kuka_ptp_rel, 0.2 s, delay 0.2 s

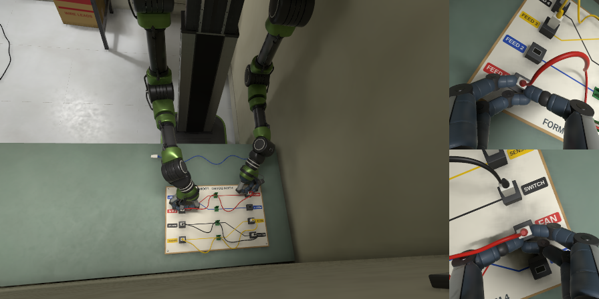R joints -9 8 85 29 -62 101, 608 -115 30, 34 -14 -93, -29 -96 4, 1, tips 0 -9 128, 12 15 133, -12 3 129. L joints -1 -9 99 42 -47 87, 553 175 35, 55 10 -83, 39 -91 15, 0, tips 0 8 129, 12 -17 132, -12 2 127. Torso joints 680. Base. Camera 844 -161 1162, -40 20 -89, 8 98 18

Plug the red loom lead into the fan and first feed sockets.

R: PTP_REL {A1 0.08, A2 0.23, A3 -0.06, A4 0.06, A5 -0.62, A6 0.29}
R: GRIP(0.0)
